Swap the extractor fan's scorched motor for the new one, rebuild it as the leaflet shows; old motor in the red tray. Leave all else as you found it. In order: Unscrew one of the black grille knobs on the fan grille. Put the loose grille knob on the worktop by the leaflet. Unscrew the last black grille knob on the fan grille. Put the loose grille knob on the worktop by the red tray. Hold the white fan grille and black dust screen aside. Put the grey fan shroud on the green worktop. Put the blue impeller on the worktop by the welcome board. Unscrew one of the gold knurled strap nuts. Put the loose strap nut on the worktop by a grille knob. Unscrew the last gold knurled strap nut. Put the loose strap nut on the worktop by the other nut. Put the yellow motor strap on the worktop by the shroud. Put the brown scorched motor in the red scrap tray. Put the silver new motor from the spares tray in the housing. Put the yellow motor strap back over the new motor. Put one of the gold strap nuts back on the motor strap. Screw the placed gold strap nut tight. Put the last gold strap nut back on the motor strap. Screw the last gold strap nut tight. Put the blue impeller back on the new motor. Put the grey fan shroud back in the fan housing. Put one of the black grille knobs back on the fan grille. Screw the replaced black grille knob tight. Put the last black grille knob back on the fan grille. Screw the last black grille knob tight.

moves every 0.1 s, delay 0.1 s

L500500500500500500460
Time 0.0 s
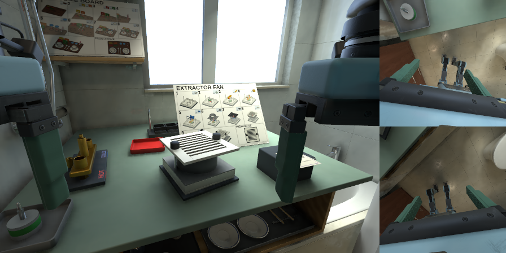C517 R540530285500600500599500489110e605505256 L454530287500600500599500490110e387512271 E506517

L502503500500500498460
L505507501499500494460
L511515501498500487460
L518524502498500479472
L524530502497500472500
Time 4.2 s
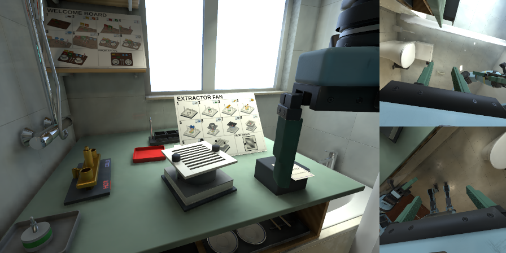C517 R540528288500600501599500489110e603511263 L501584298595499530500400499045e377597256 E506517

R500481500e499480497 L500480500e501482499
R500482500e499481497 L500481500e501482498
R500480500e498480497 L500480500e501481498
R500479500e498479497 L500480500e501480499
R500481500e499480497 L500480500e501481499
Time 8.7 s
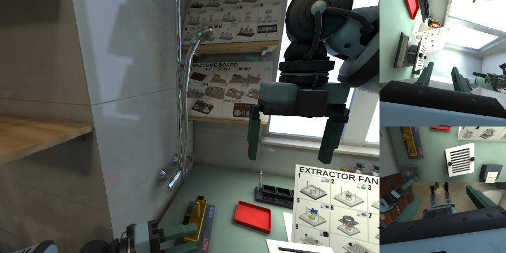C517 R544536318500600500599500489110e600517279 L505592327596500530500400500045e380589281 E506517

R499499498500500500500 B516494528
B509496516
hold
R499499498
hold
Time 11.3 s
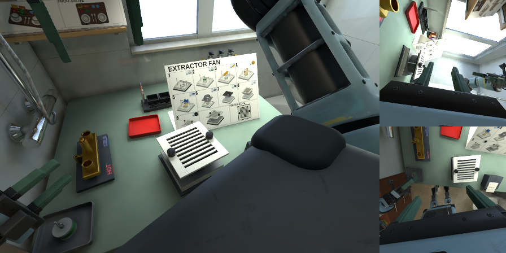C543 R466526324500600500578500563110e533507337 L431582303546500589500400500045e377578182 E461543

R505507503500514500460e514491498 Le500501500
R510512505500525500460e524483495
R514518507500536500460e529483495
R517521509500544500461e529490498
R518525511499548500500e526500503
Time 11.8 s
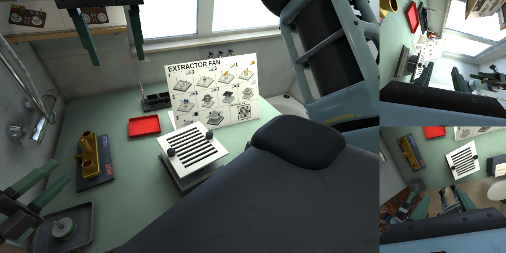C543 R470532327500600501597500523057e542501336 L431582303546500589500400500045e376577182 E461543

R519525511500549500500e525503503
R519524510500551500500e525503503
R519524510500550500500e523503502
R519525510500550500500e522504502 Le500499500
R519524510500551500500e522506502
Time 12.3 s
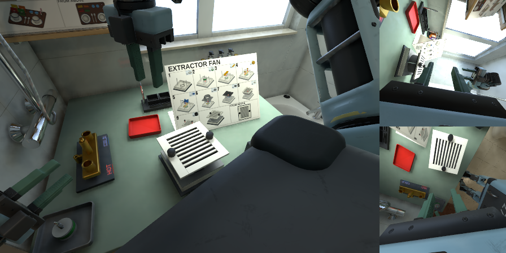C543 R481546332500600500577500436039e555502337 L432582303546500589500400500045e377579182 E461543

R518524510500550500500e520509503
R519526511500550499500e519510503
R519525511500550500500e520507500
R519525510500550500500e520506499
R519525510500551500500e518506499
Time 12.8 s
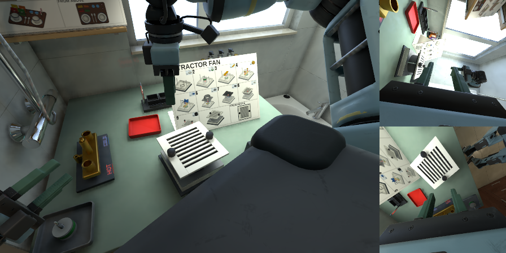C543 R490560338500600500494500400039e566506338 L431582303546500589500400500045e376578182 E461543

R518524510500550499500
R518525510500550499500e518516503
R518525510501550500500e518519504
R519525510501551500500e519521503
R519524510500550500500e518520502
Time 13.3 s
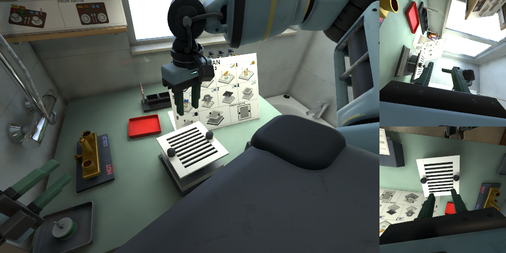C543 R500573344500600500416500445039e576513339 L431582303546500589500400500045e376577182 E461543

R519524510500550500500e517518500 L500500500
R519526510500550499500e517521501
R518524511500550500500e517524500
R519525511500550500500
R519524510501549500500
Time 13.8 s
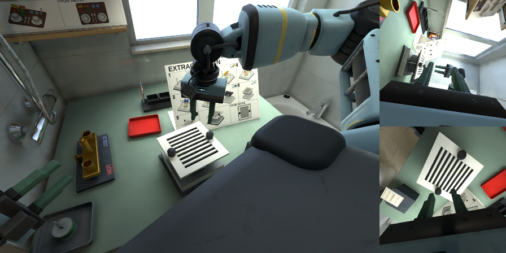C543 R510587349499600500406499535039e586524339 L432582303546500589500400500045e377578182 E461543

R517524509500546499500e513519498
R515520508500541499500
R511515506500530500500
R506509504500519500500
R503504502500509500500
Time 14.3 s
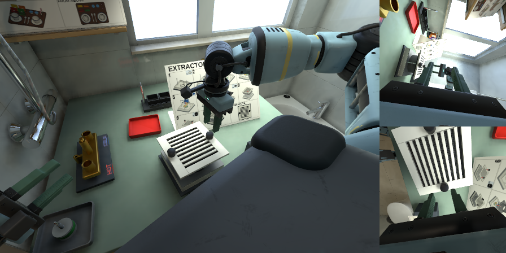C543 R518597353499600500452500588039e593533337 L432582303546500589500400500045e377578182 E461543

R501501501500503500500
hold
R500500500
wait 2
R500502500500503500500
R499505500500507500500
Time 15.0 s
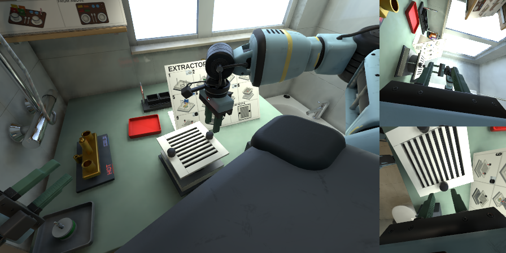C543 R519598354500600500457500590039e594534337 L432582303546500589500400500045e377578182 E461543

R498510501500511500500
R497515502500513500500
R498520501500509500500
R499523500
R500518500500501500500
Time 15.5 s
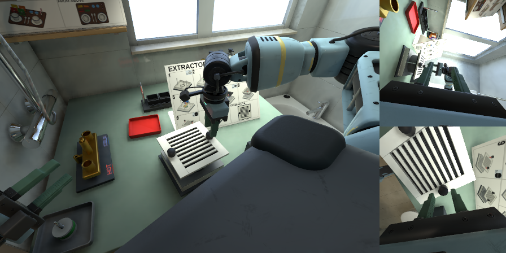C543 R518604354500600500473500596039e592535338 L432582303546500589500400500045e377578182 E461543

R500512500e499507501
R500506500 Le500498500
hold
hold
R500499501500500500460
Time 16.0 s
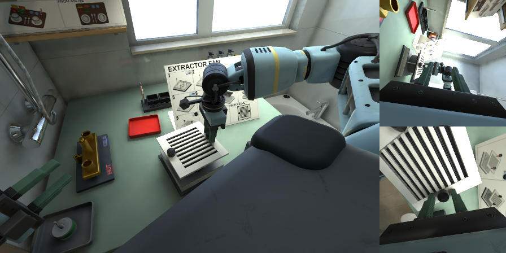C543 R517610354500600500474500597039e591538339 L431582303546500589500400500045e377578182 E461543

hold
hold
hold
hold
hold
R500500499500477500500
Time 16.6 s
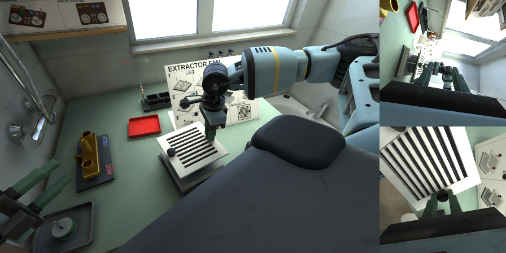C543 R518610355500600500474500597025e591538339 L431582303546500589500400500045e377578182 E461543

R500500499500455500500
R500501499500446500500
R500501499500445500500e500499500
R500501499500446501500
R500501499500446501500
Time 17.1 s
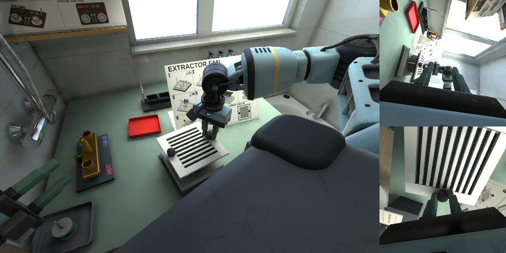C543 R517610355500600500411500546025e591538339 L431582303546500589500400500045e376578182 E461543

R500501499500445501500e499499500
R500501499500445501500
R500501499500446500500
R500501499500447500500
R500501499499446500500
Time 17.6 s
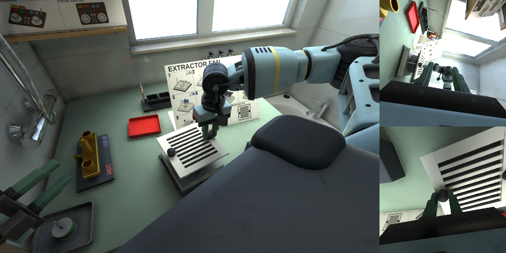C543 R518610354500600500414500450025e591538339 L431582303546500589500400500045e376578182 E461543

R500501499499446500500e500498500
R500501499499446501500
R500501499499446501500
R500501499499445500500
R500501499499445500500e500499500
